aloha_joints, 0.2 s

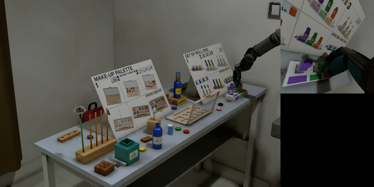R joints -16 16 -27 114 -24 21 49, 512 -101 87, 0 2 -100, 81 -59 -2, 13, tips 13 27 104, 17 54 105, 4 52 105. Torso joints 438. Base. Camera -389 1744 739, 63 -70 -34, -74 -67 0
[-0.283, 0.287, -0.472, 1.983, -0.421, 0.363, 0.857, 0.16, 0.013, 0.027, 0.104, 0.017, 0.054, 0.105, 0.004, 0.052, 0.105, 0.438, 0.000, 0.000, 0.000]

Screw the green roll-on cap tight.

[-0.524, 0.469, -0.656, 1.796, -0.454, 0.744, 1.463, 0.00, 0.014, 0.045, 0.097, 0.017, 0.042, 0.101, 0.004, 0.045, 0.102, 0.438, 0.000, 0.000, 0.000]
